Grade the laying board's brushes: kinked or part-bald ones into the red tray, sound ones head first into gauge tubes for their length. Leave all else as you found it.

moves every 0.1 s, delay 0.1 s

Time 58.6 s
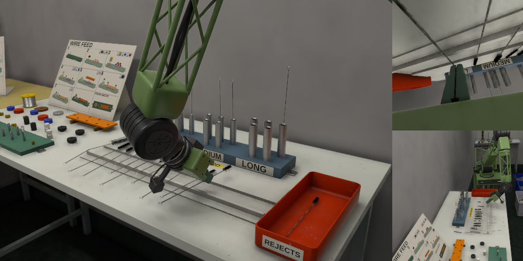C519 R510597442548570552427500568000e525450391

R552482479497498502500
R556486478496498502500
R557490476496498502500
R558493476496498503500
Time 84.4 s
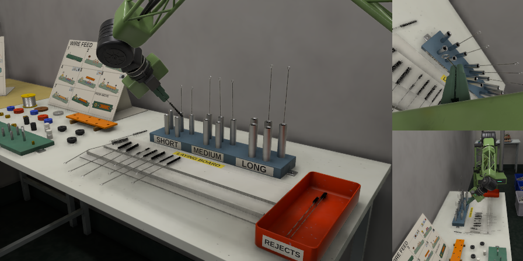C519 R478566510542572555578440519000e532459421

R498490540520533526500
R501492538519531525500
R503494534518528522500
R505498526513521517500
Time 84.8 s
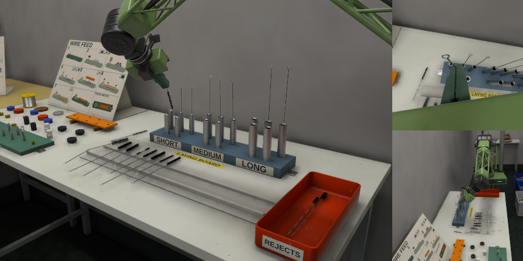C519 R478561528542571556590477462000e534465429

R504502516509514511500
R504500507505507506500
R501500502
hold
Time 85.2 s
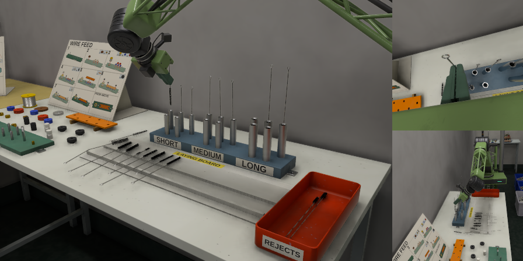C519 R480561536542571557580500440000e535468434

hold
R500503500
R500506500
R499512500
